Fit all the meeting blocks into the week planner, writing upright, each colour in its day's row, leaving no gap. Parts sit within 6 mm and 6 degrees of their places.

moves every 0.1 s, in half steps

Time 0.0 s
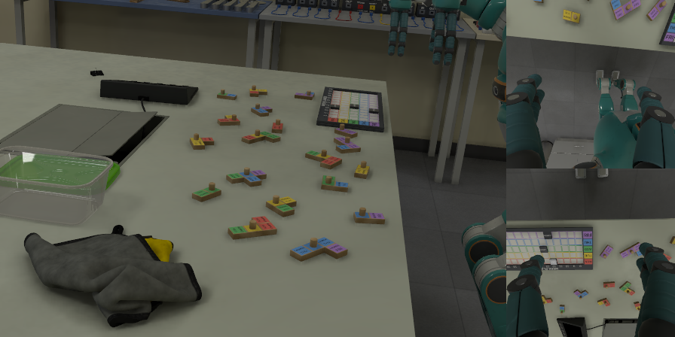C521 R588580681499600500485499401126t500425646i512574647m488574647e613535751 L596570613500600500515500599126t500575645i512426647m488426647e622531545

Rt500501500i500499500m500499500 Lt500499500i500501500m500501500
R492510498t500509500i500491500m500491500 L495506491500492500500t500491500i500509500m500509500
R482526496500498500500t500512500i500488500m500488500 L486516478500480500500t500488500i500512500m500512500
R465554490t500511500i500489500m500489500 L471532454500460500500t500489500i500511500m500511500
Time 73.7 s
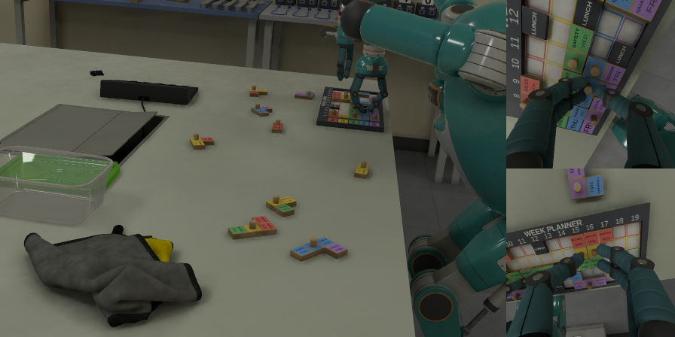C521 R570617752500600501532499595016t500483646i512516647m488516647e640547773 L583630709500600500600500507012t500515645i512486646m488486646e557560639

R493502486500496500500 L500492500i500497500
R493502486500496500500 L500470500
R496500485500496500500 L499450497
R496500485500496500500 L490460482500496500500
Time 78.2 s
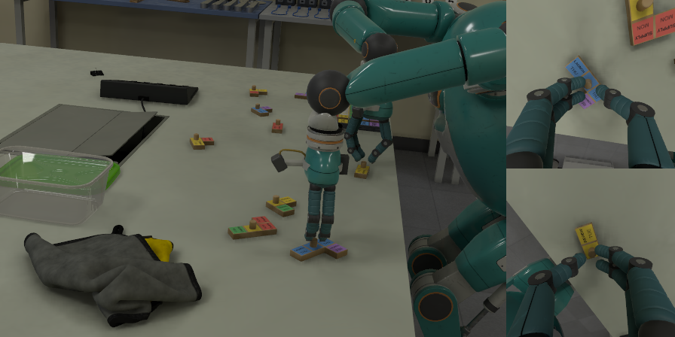C521 R562629603500600500417500555010t500486646i512513647m488513647e556562677 L523629506500600500501500600011t500515645i512486647m488486647e594547504

R500518500t500506500i500494500m500494500 L500518500t500495500i500505500m500505500
R500512500t500506500i500494500m500494500 L500512500t500495500i500505500m500505500
R500506500t500502499i500497499m500499499 L500506500t500495500i500505500m500505500
Rt500502498m500499499 Lt500501500i500501500m500505500
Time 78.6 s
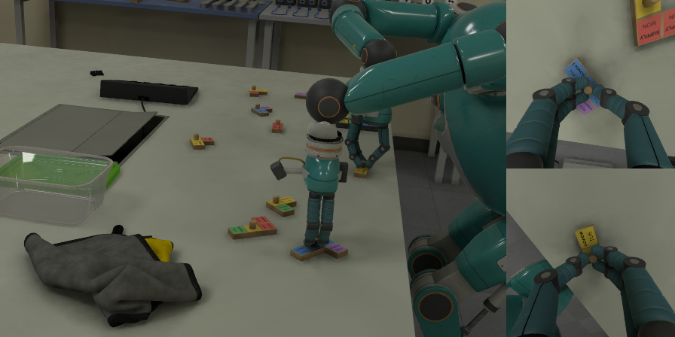C521 R562632603500600500417500555001t500490647i512508648m488509647e556563677 L523632506500600500501500600002t500510646i512491647m488491647e593547504

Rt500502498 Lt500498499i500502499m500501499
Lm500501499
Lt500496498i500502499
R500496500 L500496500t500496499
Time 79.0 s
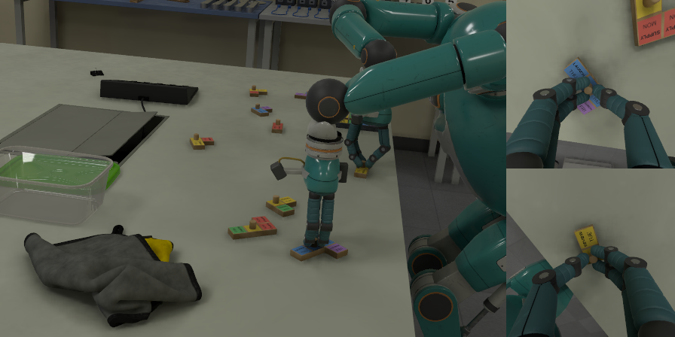C521 R562632603500600500417500555002t500490646i512508647m488510647e556563677 L523632506500600500501500600002t500510646i512491647m488491647e593548504

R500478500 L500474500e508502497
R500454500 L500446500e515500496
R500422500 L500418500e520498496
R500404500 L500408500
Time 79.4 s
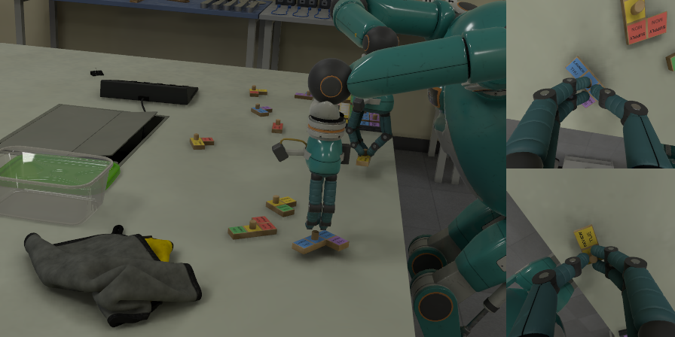C521 R562622603500600500417500555002t500490646i512508647m488510647e556558677 L523621506500600500501500600000t500508645i512492646m488492646e597547504

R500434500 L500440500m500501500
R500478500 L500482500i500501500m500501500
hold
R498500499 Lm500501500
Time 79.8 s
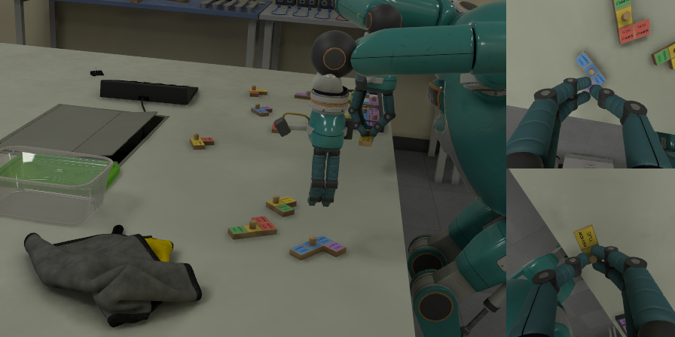C521 R562613603500600500417500555002t500490646i512508647m488510647e557553678 L523613506500600500501500600000t500507645i512493646m488493646e598547504

hold
L499516502500502500500
R500500500 L497564505500506500500t500503500i500497500m500497500
L496592509500508500500t500507500i500493500m500493500
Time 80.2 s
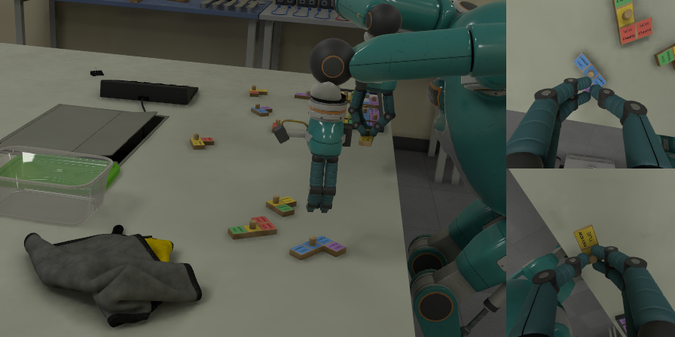C521 R562613603500600500417500555002t500490646i512508647m488510647e557553678 L523619507500600500503500600000t500507645i512493646m488493646e596547504

L499560506500506500500t500510500i500491500m500491500
L501518503t500508501
L500500500i500496501
hold
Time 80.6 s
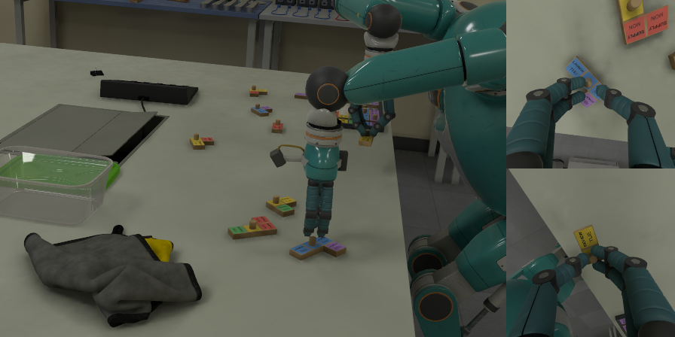C521 R562613603500600500417500555002t500490646i512508647m488510647e557553678 L522627508500600500506500600015t500517646i512485646m488485646e594548504

hold
L500504500
L501510498t500494500i500506500m500504501
L503518499
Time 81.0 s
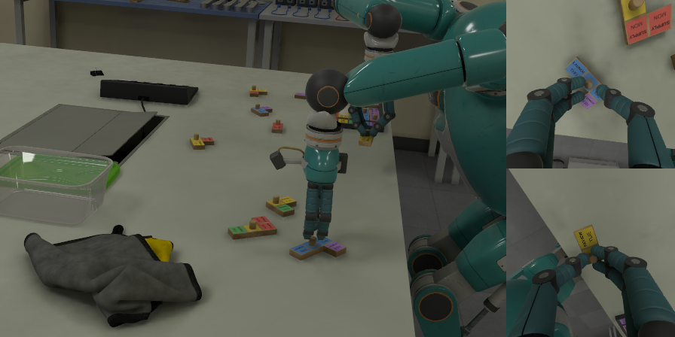C521 R562613603500600500417500555002t500490646i512508647m488510647e557553678 L522629507500600500506500600012t500515646i512486647m488485647e594548504

L501520498t500494500i500506500m500505500
L500516500t500494500i500506500m500506500
L500510500t500494500i500506500m500506500
Lt500499500i500501500m500506500
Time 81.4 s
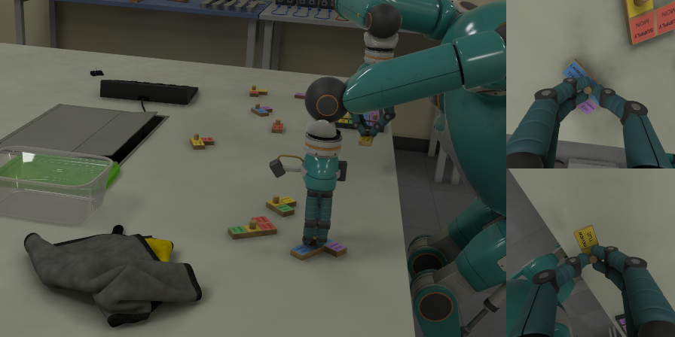C521 R562613603500600500417500555002t500490646i512508647m488510647e557553678 L523632507500600500506500600002t500510646i512491647m488490648e593548504

L500502500t500498499i500502499m500502499
Lt500498498
Lm500501498
hold
L500492500
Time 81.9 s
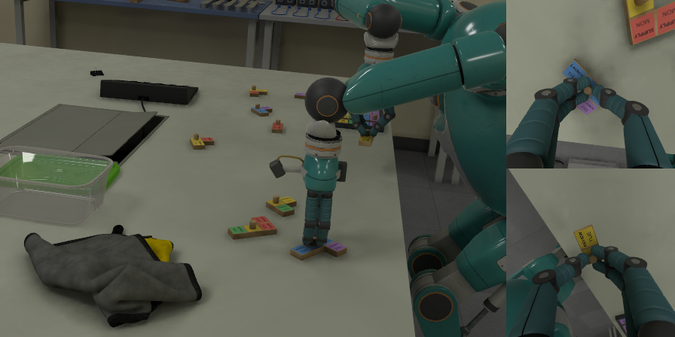C521 R562613603500600500417500555002t500490646i512508647m488510647e557553678 L523632507500600500506500600002t500510646i512492647m488490647e593548504

L500470500
L500442500
L500414500
L500410500
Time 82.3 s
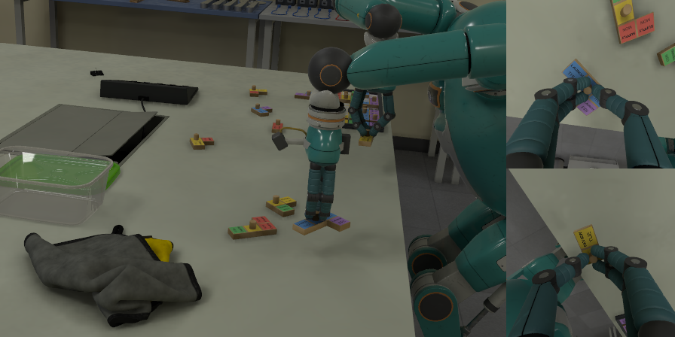C521 R562613603500600500417500555002t500490646i512508647m488510647e557553678 L522617507499600500506500600002t500510646i512492647m488490647e596547504

L500448500
L500486500
hold
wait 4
L502502501
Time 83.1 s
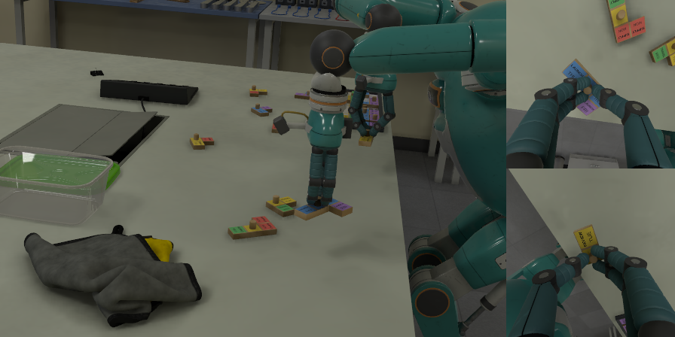C521 R562613603500600500417500555002t500490646i512508647m488510647e557553678 L523613507500600500506500600002t500510646i512492647m488490647e597546504

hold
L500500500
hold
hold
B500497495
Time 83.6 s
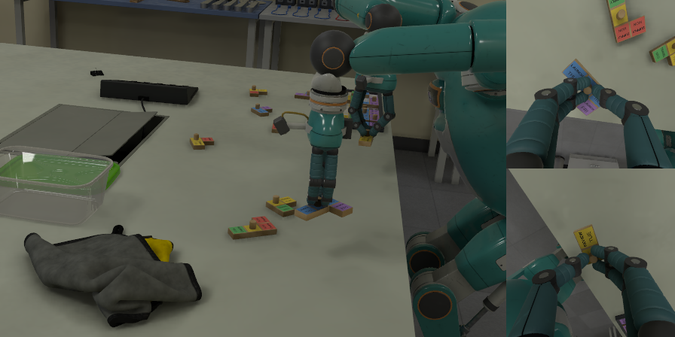C521 R562613604500600500417500555002t500490646i512508647m488510647e557553678 L523613507500600500506500600002t500510646i512492647m488490647e597546504

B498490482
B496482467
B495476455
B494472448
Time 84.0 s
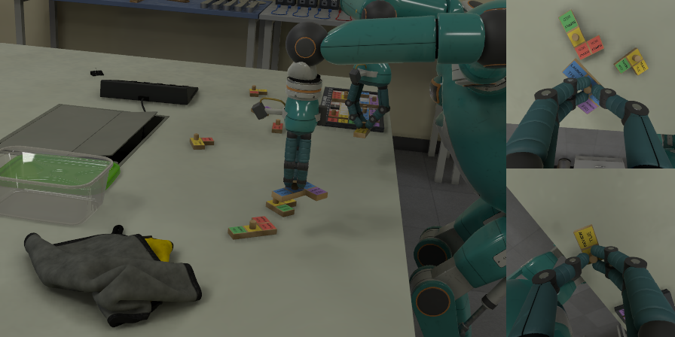C521 R562613621500600500423500564002t500490646i512508647m488510647e564553692 L513613530500600500516500599001t500510645i512492647m488490647e589546515

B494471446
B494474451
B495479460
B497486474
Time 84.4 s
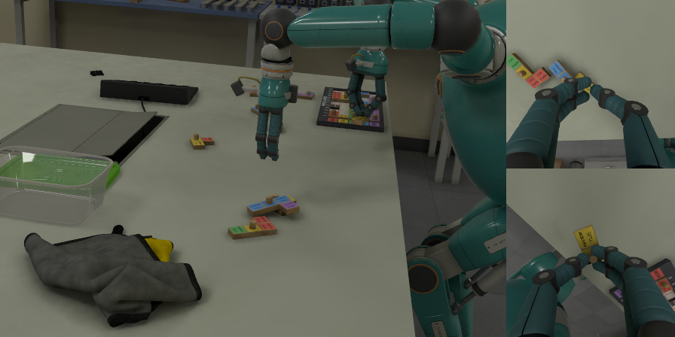C521 R566613643500600500433500574002t500490646i512508647m488510647e579553715 L505613560500600499530501595000t500508645i512493647m488491646e577546536

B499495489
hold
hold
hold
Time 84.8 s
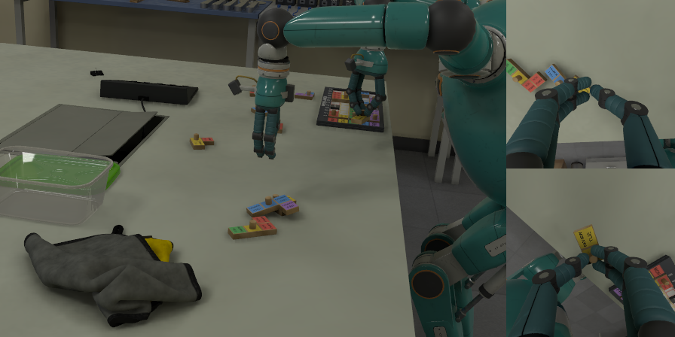C521 R566613644500600500433500575002t500490646i512508647m488510647e581553717 L504613561500600500531500595000t500508645i512493647m488491646e575546539

hold
hold
hold
R500502513500484500500 L498512462507498490500
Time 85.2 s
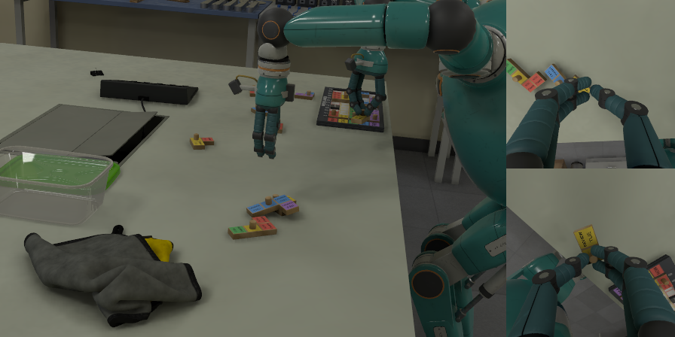C521 R566613644500600500432500574002t500490646i512508647m488510647e581553717 L504613560501600501531499595000t500508645i512493647m488492646e575546539

R500502533500462500500 L496524423512496479500t500502500i500498500m500498500
R500504557500432500500 L495528410513496477500t500506501i500494500m500495501
R502506578500408500500 L495528419512496479500t500509501i500491500m500493501
R503508589500398500500e514516584 L498526451506498487500
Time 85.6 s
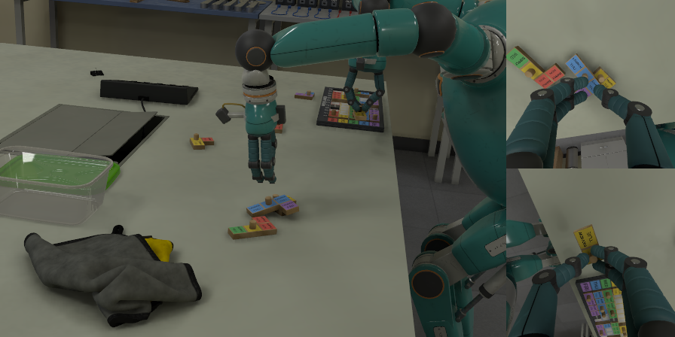C521 R567614656499600500407499536002t500490646i512508647m488510647e582556729 L504619544516598509527487595007t500513645i512489646m488488647e568548542

R502508591501394498500e520514582 L499524482m500496500
R503508589501394498500e524518582 L499514497500500500500
R502508587498394499500e530518580 L500506500
R502508587500394500500e535514578
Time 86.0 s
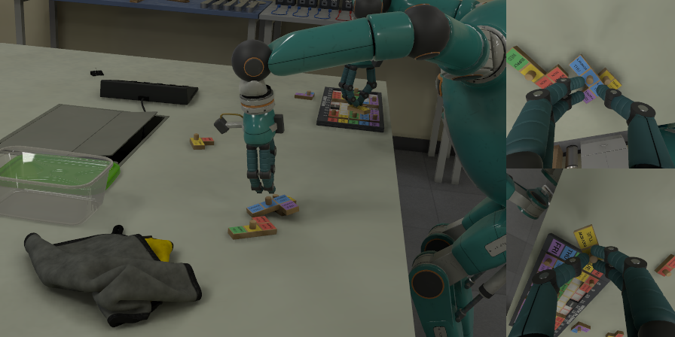C521 R567616678500600499414499449002t500490646i512508647m488510647e587560747 L503622541518598511526485595016t500517646i512484647m488484647e566550543

R501506589500394500500
R503508589501394498500
R503508589501394498500
R502506587500394500500
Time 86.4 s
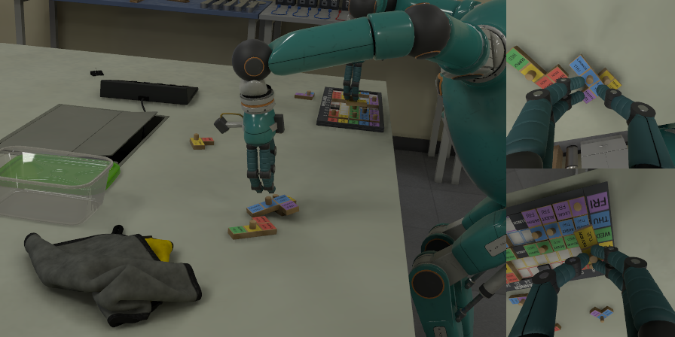C521 R568618697500600500476500403002t500490646i512508647m488510647e597564764 L504622542518598510526485595016t500517646i512484647m488484647e566549543

R502508587500394500500e555502563
R502508587500394500500
R503506585500396500500
R502506582500398500500
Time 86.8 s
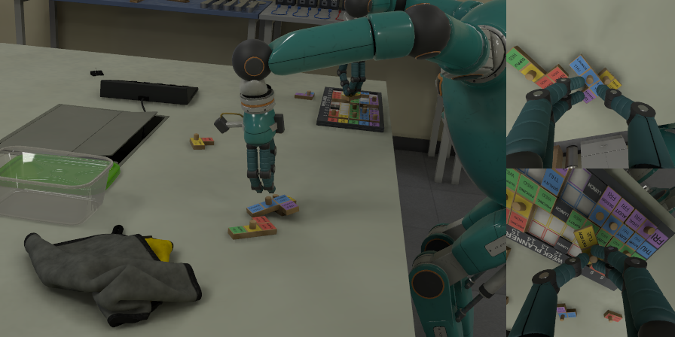C521 R569619714500600499543499410002t500490646i512508647m488510647e609565777 L504622541517598510526485595016t500517646i512484647m488484647e566549543

R502508582502400501500
R502506567502420501500
R502504545500444500500
R501516522500470500500e516500509
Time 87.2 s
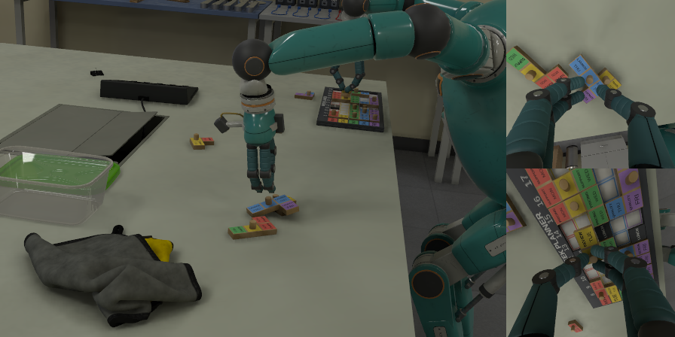C521 R569620729500600500586500450002t500490646i512508647m488510647e619566784 L504622542517598510526485595016t500517646i512484647m488484647e566549543

R499530506
R500524500
hold
hold
hold
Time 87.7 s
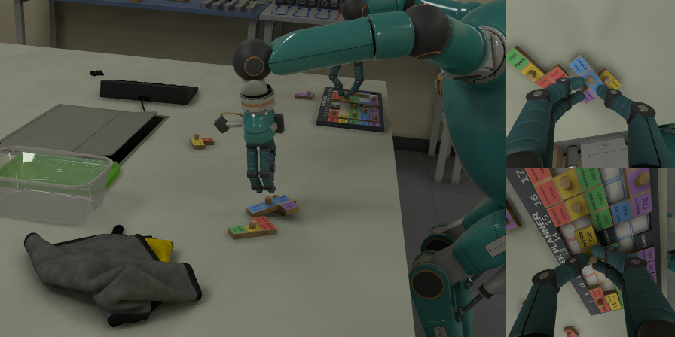C521 R569625730500600500589500454002t500490646i512508647m488510647e620567784 L504622542517598510526485595016t500517646i512484647m488484647e566550543

R500500500
R502502505499498497500 L502504501
R502504510 L501506503
R501504512499500497500 L501506503
R501504512 L501506503
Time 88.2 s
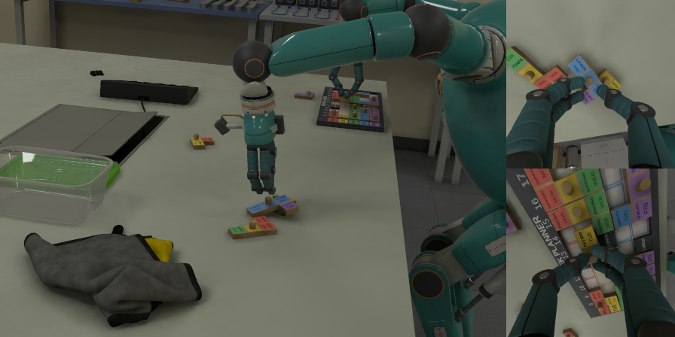C521 R570625731502600499589498454002t500490646i512508647m488510647e621568785 L504623542518598510527485595016t500517646i512484647m488484647e566550543

R502504510498500499500 L502506501502498501500
L502508501
R500504500 L502510501500500500500
R500506500 L502512501t500497500i500502500m500503500
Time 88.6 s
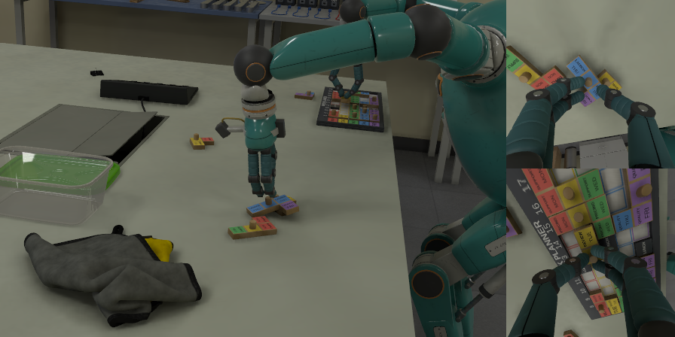C521 R570626732502600499589498454002t500490646i512508647m488510647e622568785 L504625542517598511526485595016t500517646i512484647m488484647e567550543

R500506500 L502512501t500494500i500505500m500505500
R500504500 L501512503m500505500
R500504500 L501512503t500494500i500505500m500505500
R500506500 L502510501t500494500i500505500m500505500
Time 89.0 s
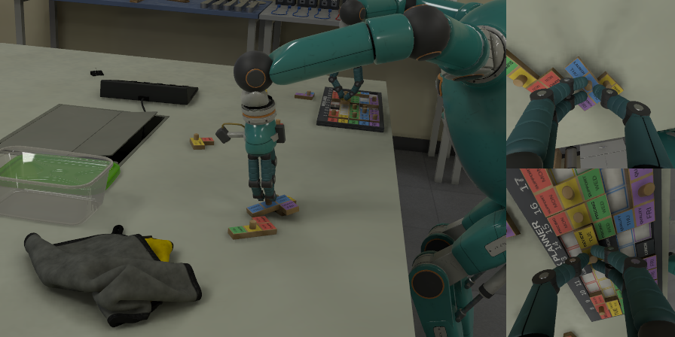C521 R570627733502600499589498454002t500490646i512508647m488510647e622569785 L504628543517598511526485595005t500511646i512489647m488489647e566550543

R500506500 L502510501t500494500i500505500m500505500
R501506498 L502510501i500505500m500505500
R500500500 L500500500t500498499i500501499m500501499
R498498499 Lt500497498i500501499m500502499
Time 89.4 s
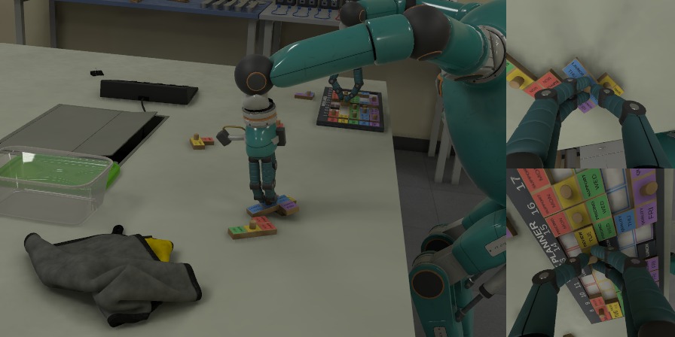C521 R570628732502600499589498454002t500490646i512508647m488510647e622569785 L505629543517598511526485595000t500508647i512492647m488492647e566550543

hold
hold
hold
hold
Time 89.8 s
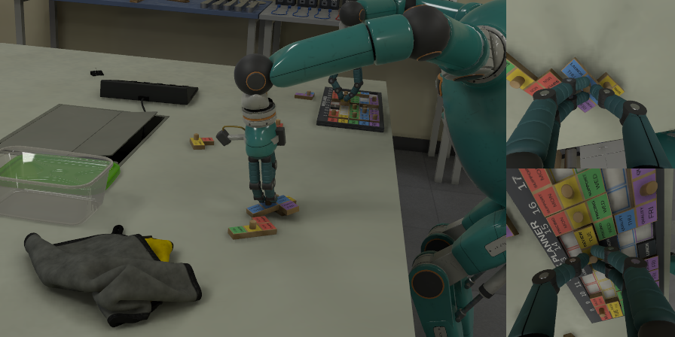C521 R570628732502600499589498454002t500490646i512508647m488510647e622569785 L505629543517598511526485595000t500508646i512491647m488491647e566550543

Lm500502499
R500498500 Lt500499499i500501499m500501499
R500496500 Lt500504500i500497500m500497500
Lt500508500i500494500m500494500
Lt500509500i500494500m500493500
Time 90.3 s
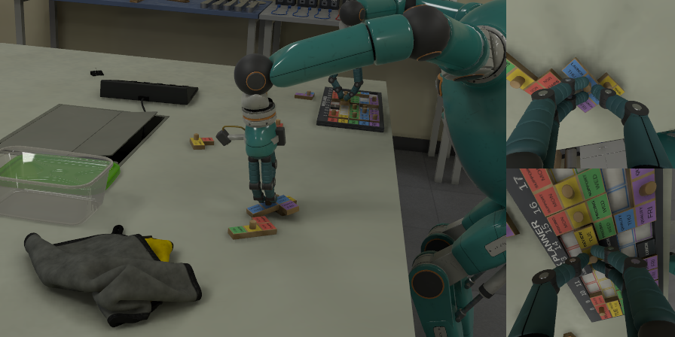C521 R570628732502600499589498454002t500490646i512508647m488510647e622569785 L505629543517598511526485595005t500511646i512489647m488489647e566550543

R500502500 Lt500506500i500495500m500494500
R500504500 Lm500497500
R500506500 Li500499500
hold
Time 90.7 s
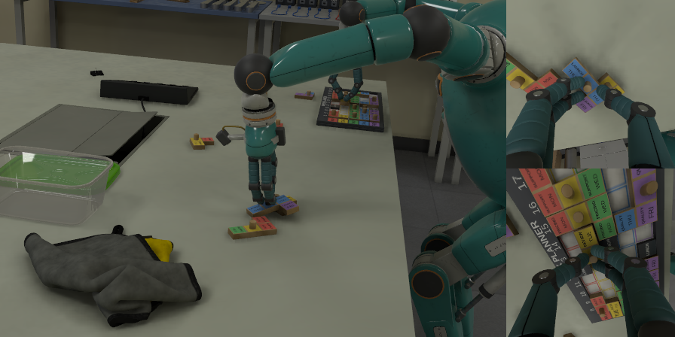C521 R570628732502600499589498454002t500490646i512508647m488510647e622569785 L505629543517598511526485595016t500517646i512484647m488484647e566550543

R500506500
R502508501
R502508501
hold
